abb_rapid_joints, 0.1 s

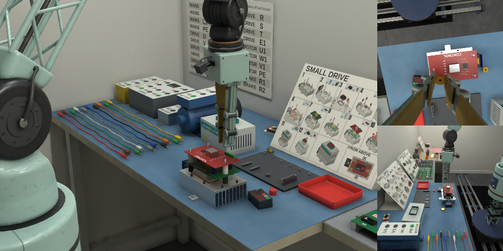R joints -13 35 121 1 23 -151, 659 152 179, 2 1 -100, 27 96 1, 23. Torso joints 191. Base. Camera -235 -977 734, 53 78 -34, 82 -57 -3
MoveAbsJ [-13.5,34.8,120.9,0.8,23.3,-151.4], vmax, fine, tool0;
g_MoveTo 23.3;
Set_torso [191.0];
Set_base [0.0,0.0,0.0];

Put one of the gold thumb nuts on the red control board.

MoveAbsJ [-12.9,35.7,122.8,-0.4,21.5,-157.9], vmax, fine, tool0;
g_MoveTo 15.0;
